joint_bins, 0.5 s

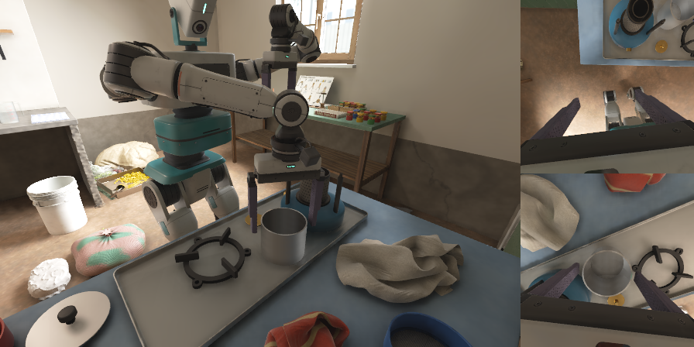R joints 100 22 -114 62 -72 78 -104, 588 -183 82, -1 0 -100, -64 -77 1, 128. L joints 112 37 -80 114 116 -103 82, 350 127 278, 0 0 -100, 0 -100 0, 128. Torso joints 334. Camera 834 -571 422, -57 70 -43, 78 63 0

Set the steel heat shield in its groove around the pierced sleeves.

125 127 128 126 127 126 127 151 128 128 128 128 128 128 128 255 128
